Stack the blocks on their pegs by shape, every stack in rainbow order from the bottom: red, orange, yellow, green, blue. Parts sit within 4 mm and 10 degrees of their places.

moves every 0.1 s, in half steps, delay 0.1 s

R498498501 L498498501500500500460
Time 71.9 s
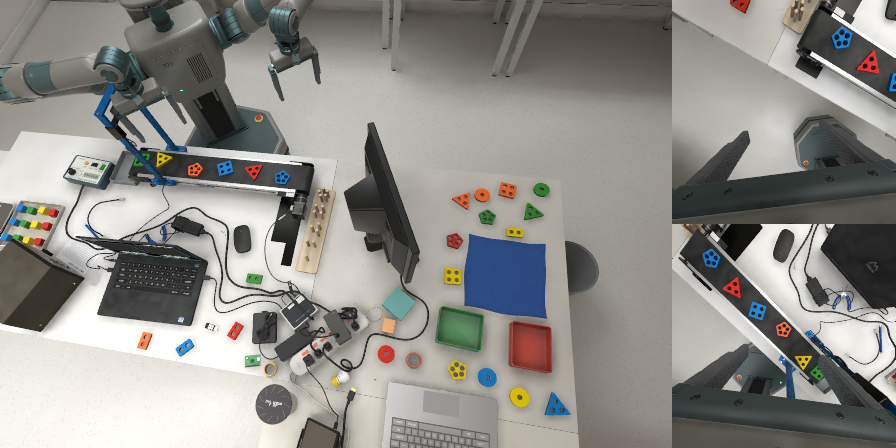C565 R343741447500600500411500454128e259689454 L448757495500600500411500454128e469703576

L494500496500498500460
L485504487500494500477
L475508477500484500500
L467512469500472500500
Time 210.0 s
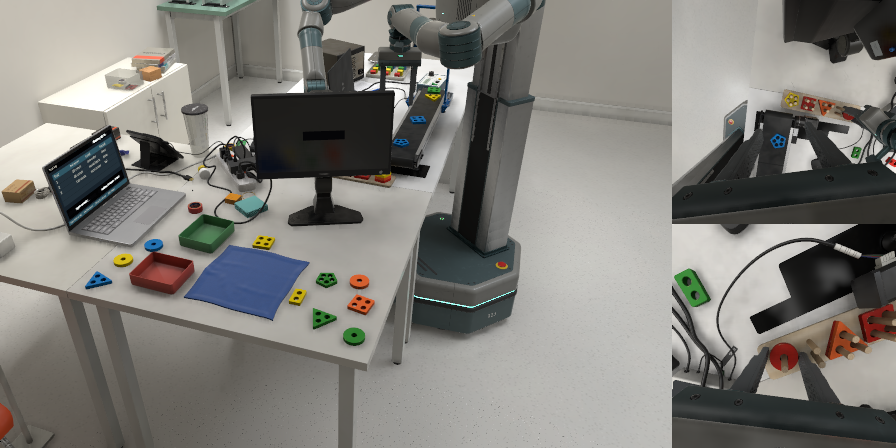C534 R483747709500600498564498423060e483629780 L548684694500600500400500498078e578613615

R501498502
hold
hold
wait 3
R503480501
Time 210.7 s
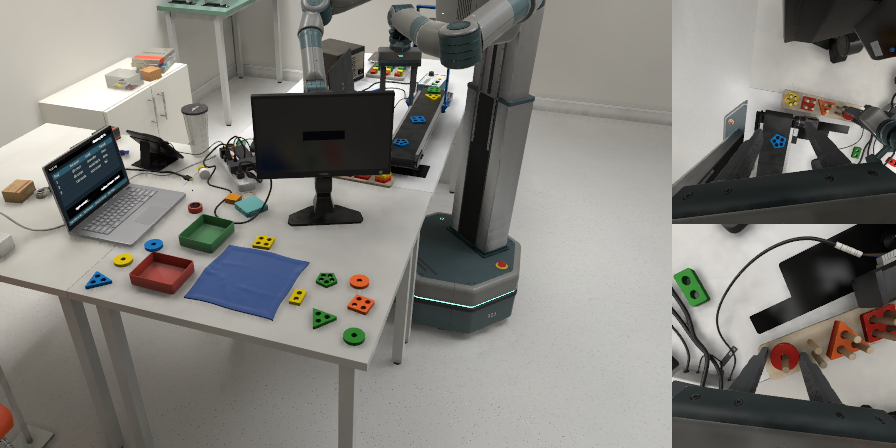C534 R483747709500600498564498423058e483629779 L548684694500600500400500498078e578613615

R503460501
R501428502
R499408506
R488400518
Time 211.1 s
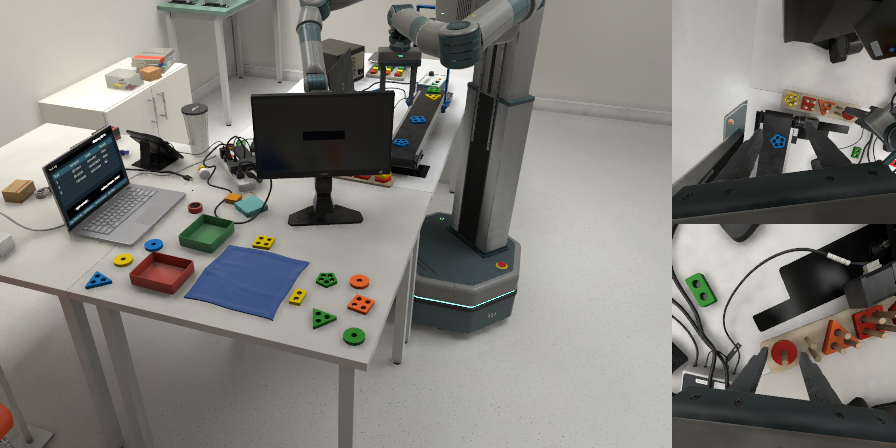C534 R483739709500600498564498423058e481626781 L548684694500600500400500498078e578613615

R476410536502496499500
R454436565502496499500
R440462586502494499520e483466579
R429484601502494499500e487478581
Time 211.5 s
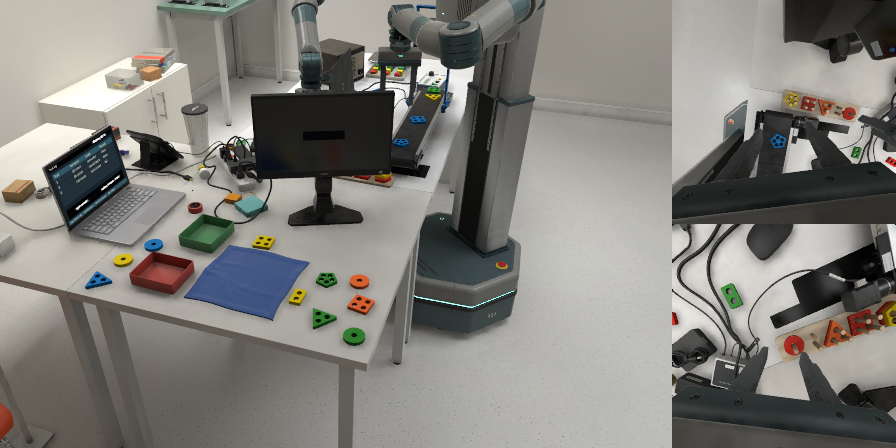C534 R477725716500600498565498424058e477615789 L548684694500600500400500499078e578613615

R426494605502492499500
R424498605500492500500
R424498605501492502500
R424498605501492502500
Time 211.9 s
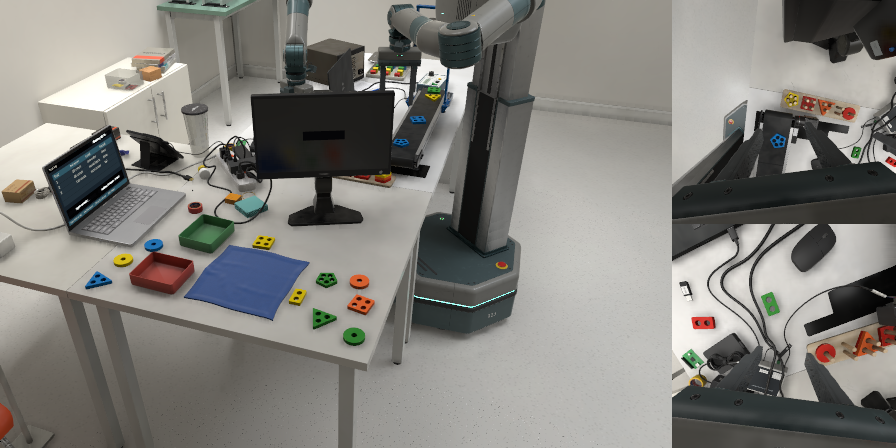C534 R464724734501600498569498428078e475611804 L548684694500600500400500498078e578613615

R424498605503492501500
R424498605503494501500e505496562
R425498604503494501500e508498558
R423500603501494502500e508502550
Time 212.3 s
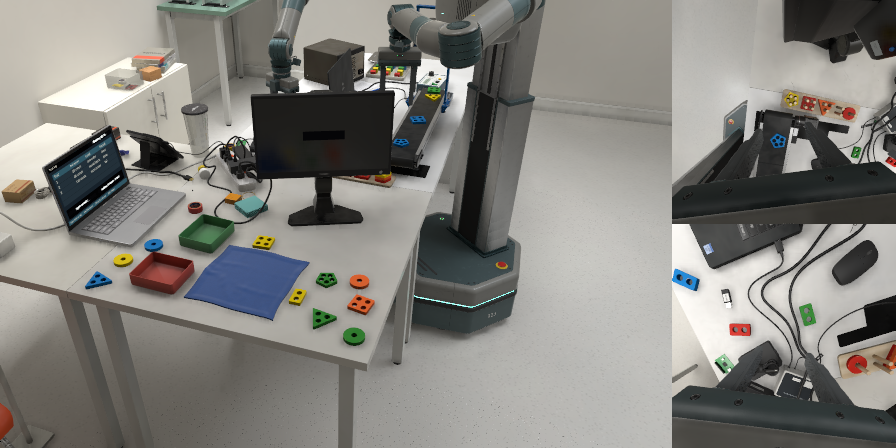C534 R450724752500600499572499431078e476611818 L548684694500600500400500498078e578613615

R426508601501494502500
R437530589501494502500
R451550570501494502500
R470562545
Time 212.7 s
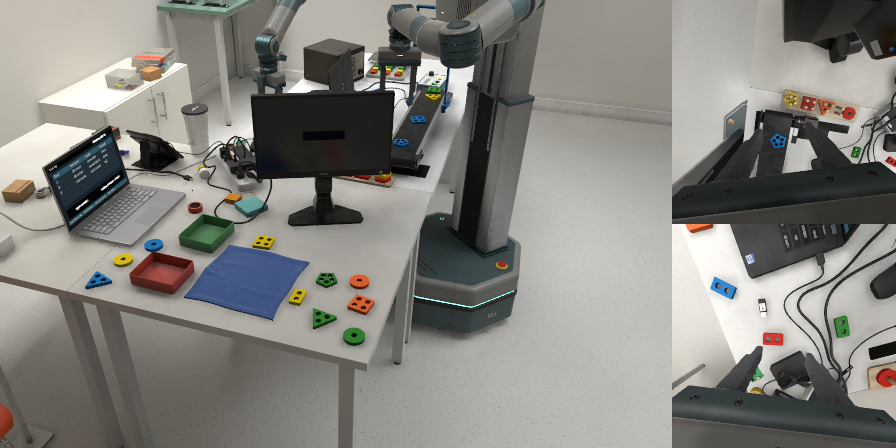C534 R437727769500600500575499433078e477612827 L548684694500600500400500498078e578613615

R484560523
R496546508
R499532503
hold
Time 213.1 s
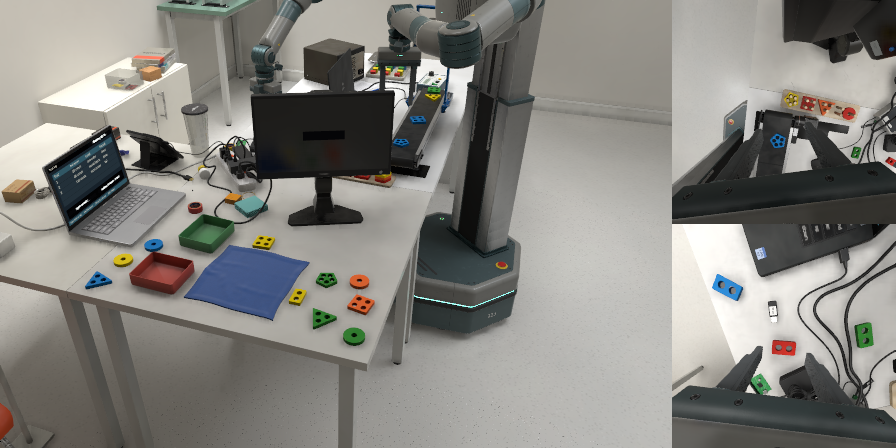C534 R434738773500600500576500435078e478619826 L548684694500600500400500498078e578613615

R503504501
hold
hold
hold
hold
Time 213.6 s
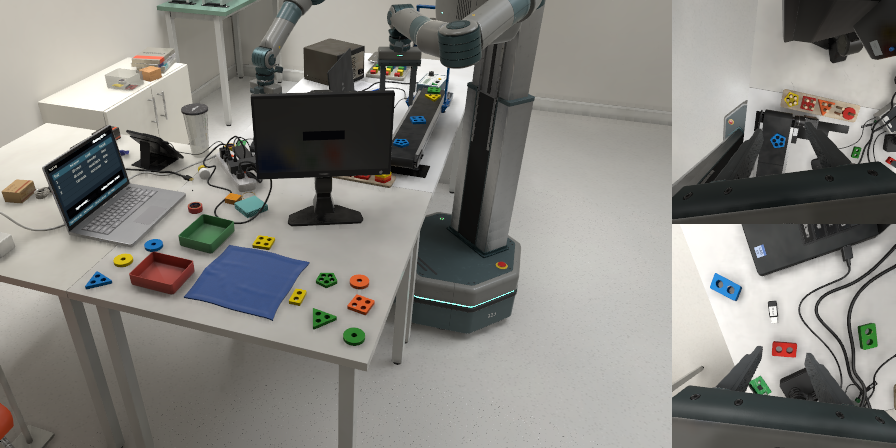C534 R434739773500600500575500434078e478621826 L548684694500600500400500499078e578613615

R503496498
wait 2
R503510498500494500500
R504526499500490500500
R504542499500490500500
R503550501500492500500
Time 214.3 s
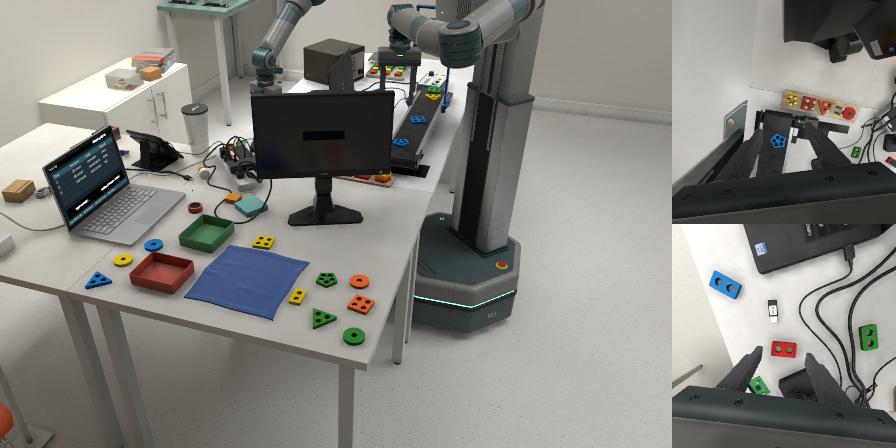C534 R434741773500600500577500437078e479622825 L548684694500600500400500498078e578613615

R503542501
R503530501
R503514501
hold
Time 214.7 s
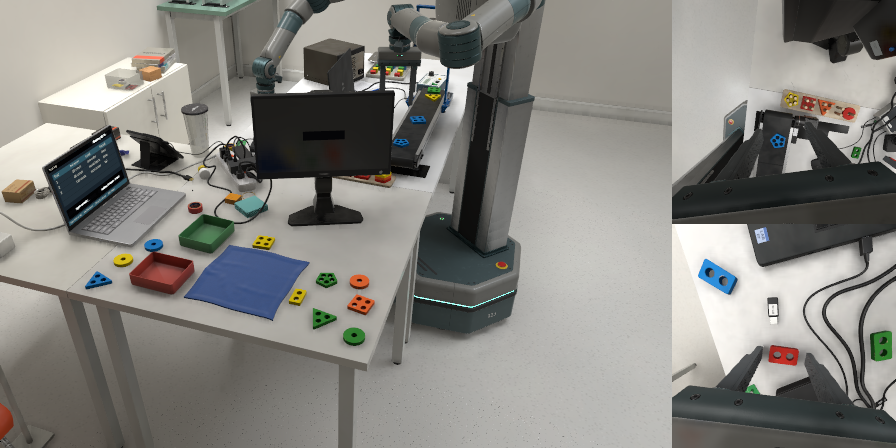C534 R434749773500600500579500439078e480628822 L548684694500600500400500498078e578613615

hold
R503496501500500500460
R503496501500500500460
R502496499500500500460
